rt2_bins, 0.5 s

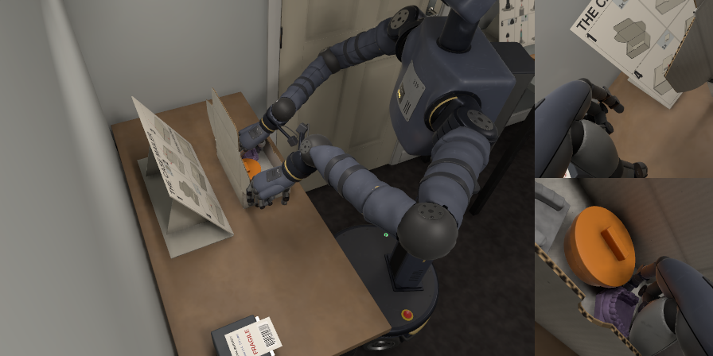R 547 -135 17, 15 -27 -95, 88 48 0, 43, tips 14 8 124, 15 86 125, 7 45 63, -10 43 55, -22 42 51. L 500 221 212, 0 0 -100, -100 0 0, 47, tips 15 -5 124, 15 -89 125, 6 -43 74, -10 -41 66, -21 -39 60. Base. Camera 537 889 1068, -4 -66 -75, -100 4 1

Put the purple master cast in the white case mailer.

0 128 128 128 128 128 128 132 127 113 129 127 142 129 128 128 128 128 128 128 128 128 128 128 128 128 128 128 128 189 128 116 128 128 141 128 128 128 128 128 128 128 128 128 128 128 128 128
